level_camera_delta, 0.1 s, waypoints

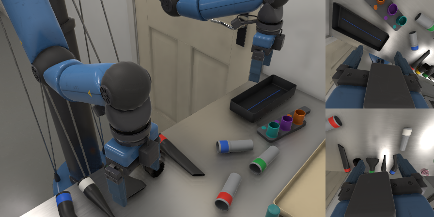R -62 496 400, 0 100 0, -57 0 -82, 94. L 276 498 805, 0 100 0, -51 0 -86, 94. Base. Camera 672, -1 62 78, 100 2 0

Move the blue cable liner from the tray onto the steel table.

R500500500 L511509516500476500482 B500500500
